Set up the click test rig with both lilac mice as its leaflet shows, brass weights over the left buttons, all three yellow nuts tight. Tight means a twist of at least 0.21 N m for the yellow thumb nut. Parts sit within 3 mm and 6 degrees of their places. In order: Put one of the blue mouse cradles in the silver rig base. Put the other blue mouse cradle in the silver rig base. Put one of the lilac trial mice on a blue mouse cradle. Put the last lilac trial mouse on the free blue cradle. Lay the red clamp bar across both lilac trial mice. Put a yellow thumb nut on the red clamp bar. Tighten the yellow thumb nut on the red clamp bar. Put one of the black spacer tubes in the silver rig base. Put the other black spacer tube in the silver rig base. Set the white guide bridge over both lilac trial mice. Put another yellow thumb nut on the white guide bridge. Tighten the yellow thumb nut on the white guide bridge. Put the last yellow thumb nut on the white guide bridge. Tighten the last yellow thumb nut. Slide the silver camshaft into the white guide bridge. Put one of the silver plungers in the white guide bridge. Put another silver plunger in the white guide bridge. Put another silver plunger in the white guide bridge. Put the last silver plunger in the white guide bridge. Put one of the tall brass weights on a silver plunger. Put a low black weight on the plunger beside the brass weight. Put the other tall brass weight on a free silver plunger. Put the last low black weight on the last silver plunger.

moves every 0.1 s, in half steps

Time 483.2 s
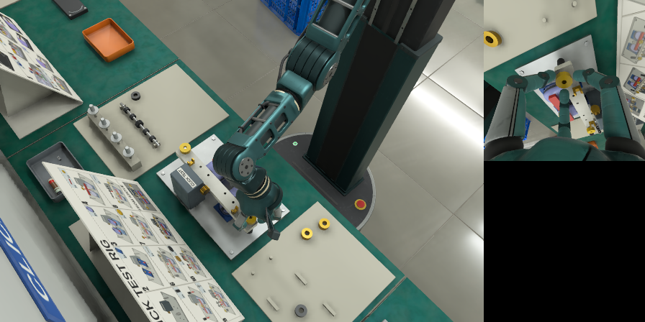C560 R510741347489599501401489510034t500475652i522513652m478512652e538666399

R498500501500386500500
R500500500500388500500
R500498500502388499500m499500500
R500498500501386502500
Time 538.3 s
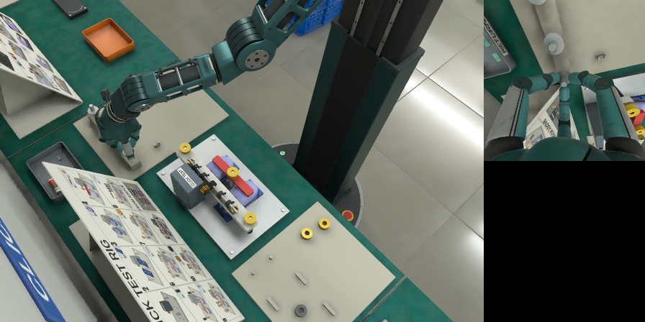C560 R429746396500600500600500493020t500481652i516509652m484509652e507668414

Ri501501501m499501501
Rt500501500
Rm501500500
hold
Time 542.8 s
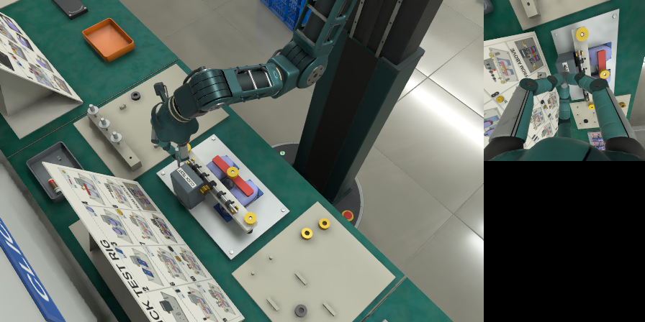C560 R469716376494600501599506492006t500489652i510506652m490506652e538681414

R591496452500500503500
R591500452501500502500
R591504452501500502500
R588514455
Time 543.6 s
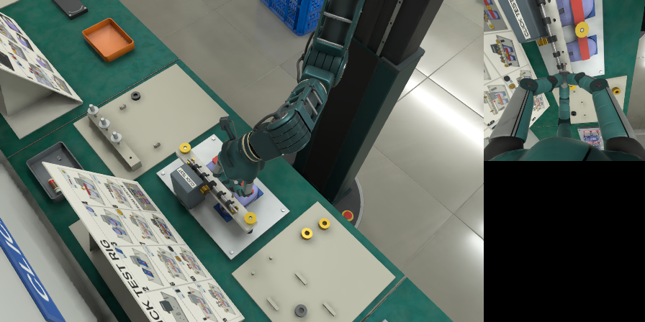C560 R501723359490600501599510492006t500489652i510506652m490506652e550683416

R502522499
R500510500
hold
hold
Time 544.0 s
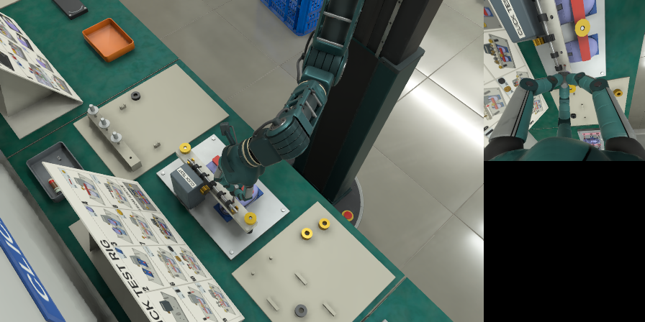C560 R501727359491600501599509492006t500489652i510506652m490506652e550683416

hold
hold
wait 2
R500502500498500501500
R500504500
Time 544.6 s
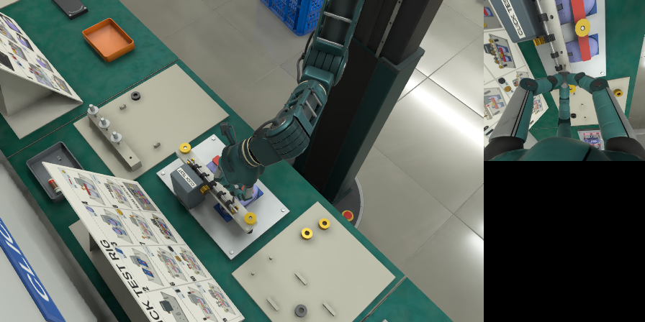C560 R501727359490600501599510492006t500489652i510506652m490506652e550684417

R500506500
R500508500
R498506501
R497506500
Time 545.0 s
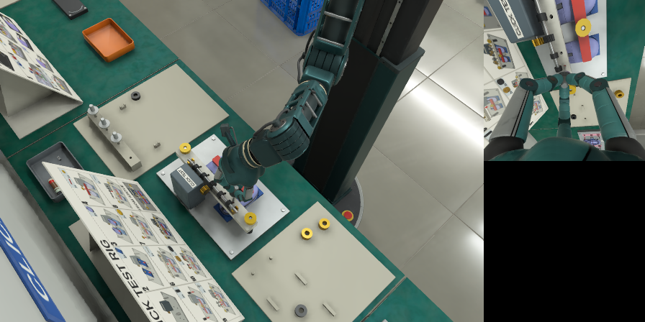C560 R501728359490600500599510492006t500489652i510506652m490506652e550684417

R497506500
R497504500
R497504500t500512493i485492491m515491491
R498506501
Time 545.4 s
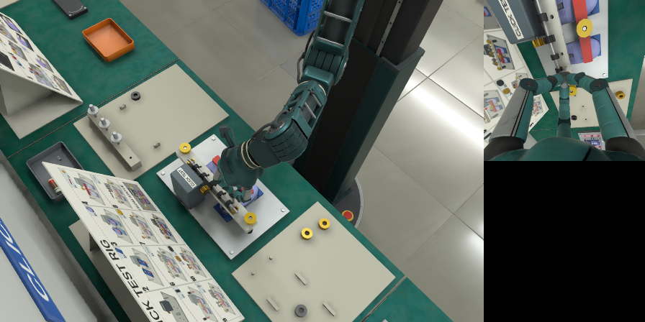C560 R500729359490600500599510492006t500489652i510506652m490506652e550684417

R498506501
R497506500500500497500
R499504498
hold
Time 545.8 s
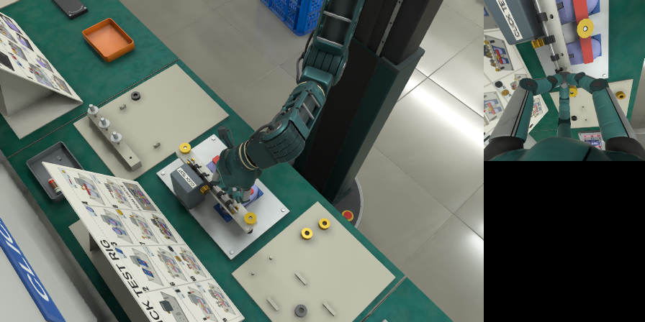C560 R500731359492600500599508492006t500489652i510506652m490506652e550684417

hold
hold
hold
R497504500499500496500
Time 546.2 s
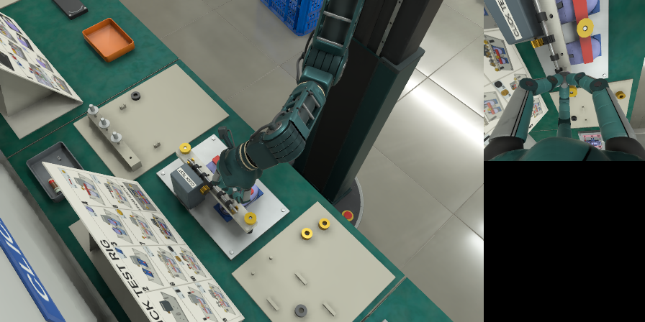C560 R500731359492600500599508492006t500489652i510506652m490506652e550684417

R494510502499500490500
R493516501499500490500
R496518501499500493500
R497518500
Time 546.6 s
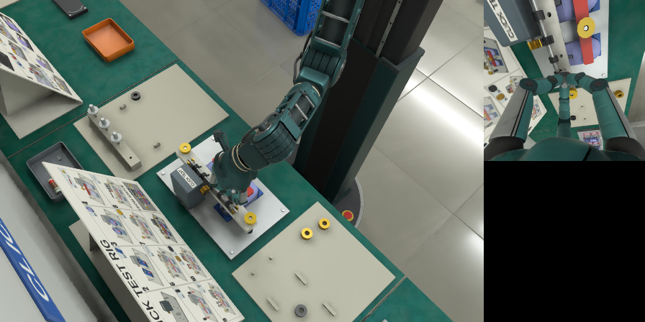C560 R499734359498600500600502492006t500489652i510506652m490506652e549683416

R500516500
R500510500
R500508500
hold
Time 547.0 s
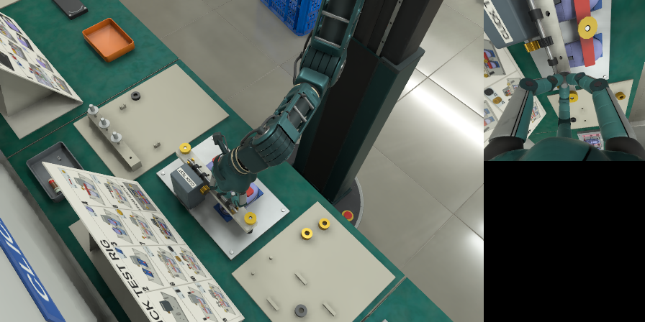C560 R499736359498600500600502492006t500489652i510506652m490506652e549683416

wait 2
Rt500506497i492496496m508496496
Rt500501500i499500500m501500500
Rt500499500i501500500m499500500
Rt500499500i501501500m499501500
Rt500498499i502501499m498501499
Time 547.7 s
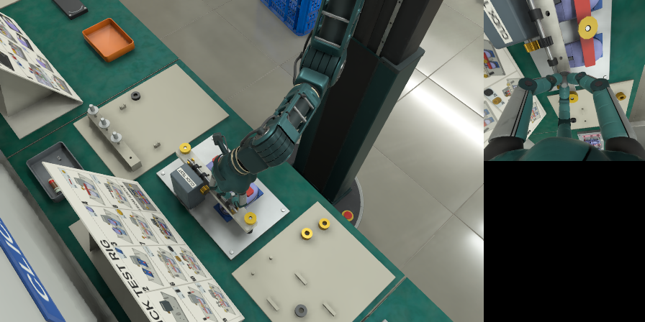C560 R499737359498600500600502492011t500487652i512507653m488507653e549683416

Rt500498499i502501499m498501499
Rt500495500i504503500m496502500
hold
hold
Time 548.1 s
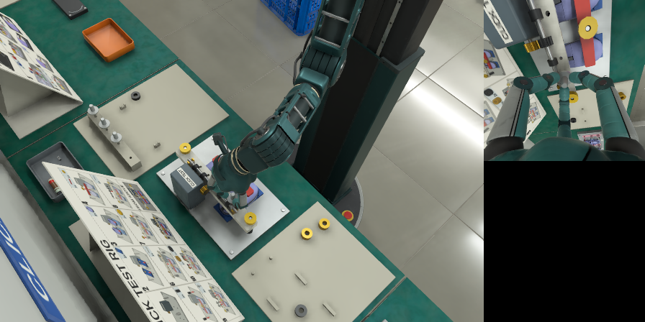C560 R499737359498600500600502492020t500482652i516509652m484509652e549683416

hold
Rt500499500
hold
R500490500
R500474500m499500500
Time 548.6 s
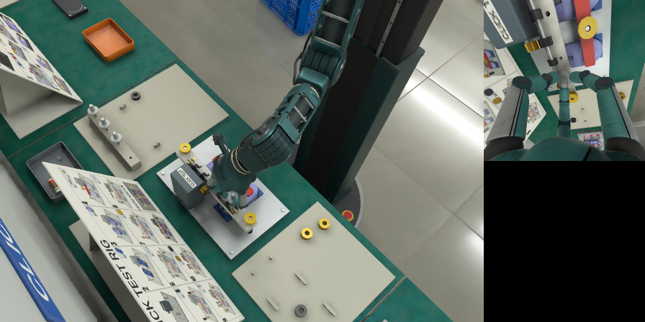C560 R499736359498600500600502492021t500481652i516509653m484509653e549683416

R488462507
R467458520
R443468535
R424488546
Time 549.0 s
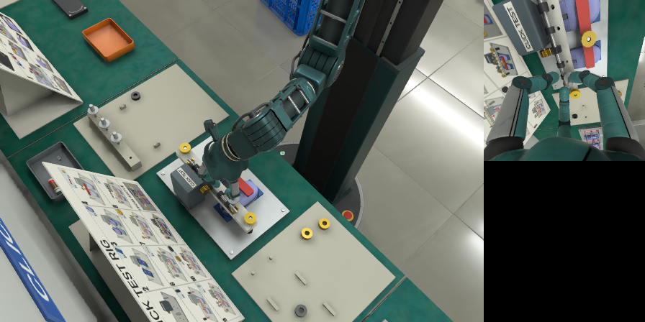C560 R492728363498600500600502492022t500481652i516510653m483510653e547683416

R413502552
R412506554
R412508554
R412510554500500500500
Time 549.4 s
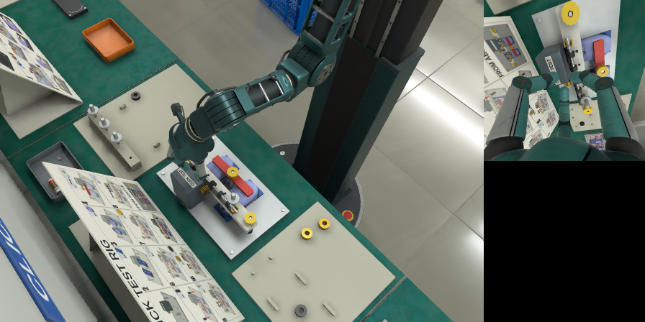C560 R473729375499600500600501492022t500481652i516510653m483510653e541682416

R413508552
R412508554
R412508554
R412508554
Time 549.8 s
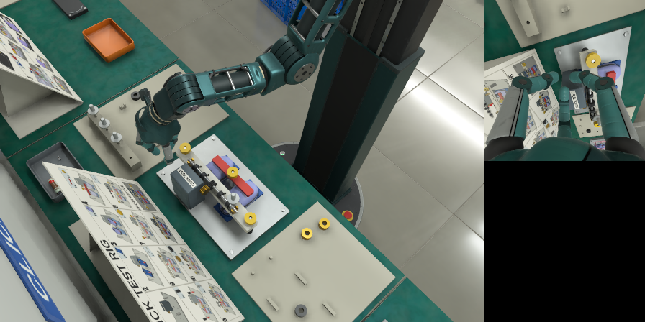C560 R454731387500600500600500492022t500481652i516510653m483510653e530680416

R413508552
R413508552500500500500
R413508552
R415508551
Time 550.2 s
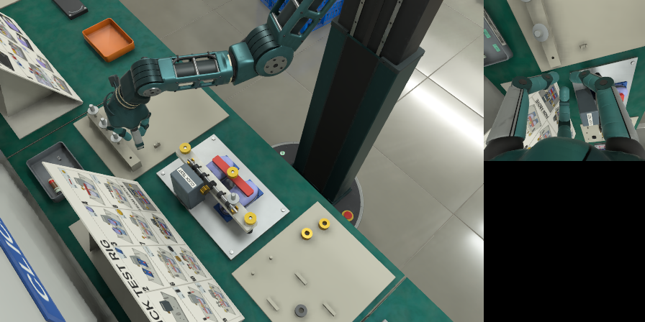C560 R435733398501600500600499492022t500481652i516510653m483510653e515674417

R424506546
R439504539
R457502526
R476502515501500502500
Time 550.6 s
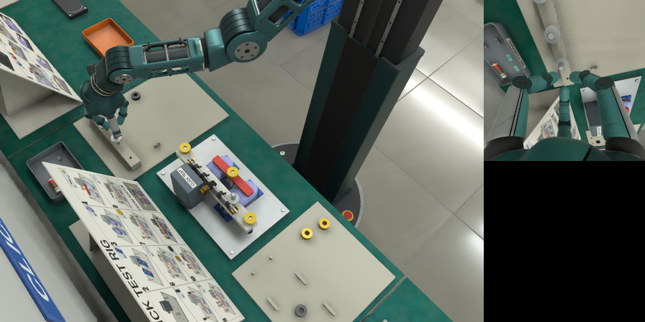C560 R421734407500600500600500492022t500481652i516510653m483510653e502665418

R488500507
hold
hold
hold
hold
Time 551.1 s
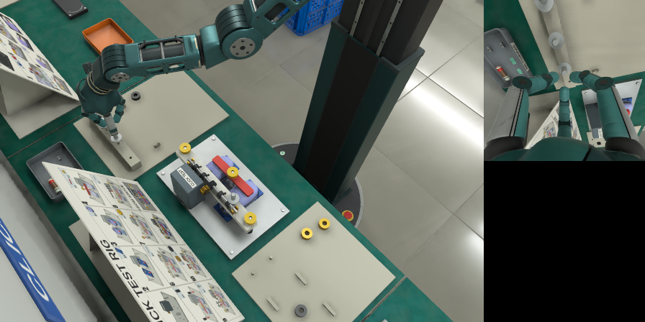C560 R419734408500600500600500492022t500481652i516510653m483510653e501664419

hold
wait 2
R500516500
R502530499
R500538500
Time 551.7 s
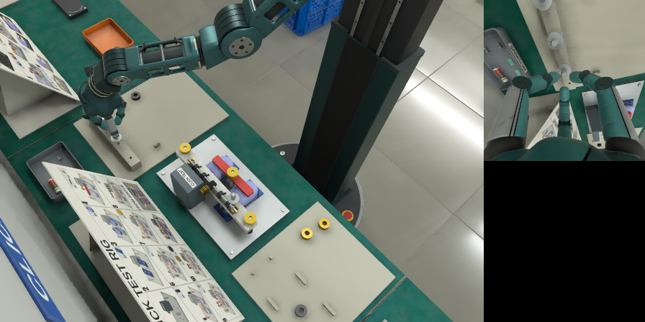C560 R420738408500600500600500492022t500481652i516510653m483510653e500663418

R497538500
R499534498
R500524500
R502514499
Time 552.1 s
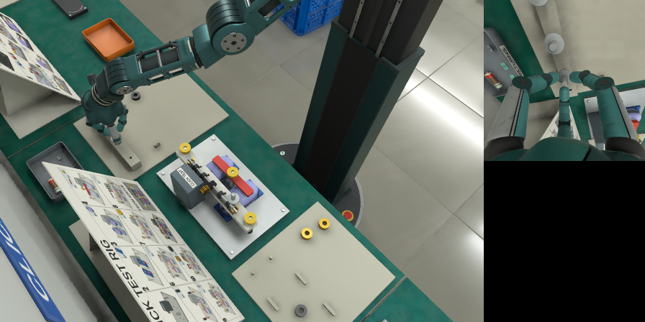C560 R419745408500600500600500492022t500481652i516510653m483510653e496660418

R500506500
hold
hold
hold
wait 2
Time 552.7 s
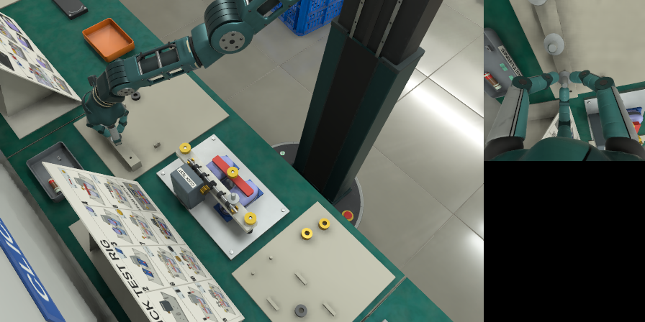C560 R419746408500600500600500492022t500481652i516510653m483510653e495659417

R503500500
hold
hold
hold
Rt500504500i496497500m505497500
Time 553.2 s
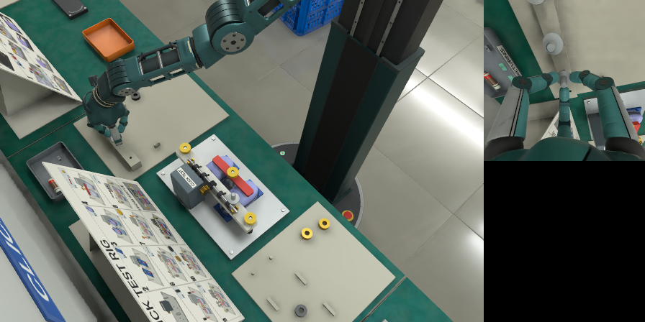C560 R420746408500600500600500492021t500481652i516509653m483510653e496660418

hold
Rt500504500i495497500m505497500
Rt500504500i495497500m505497500
Rt500504500i495497500m505497500
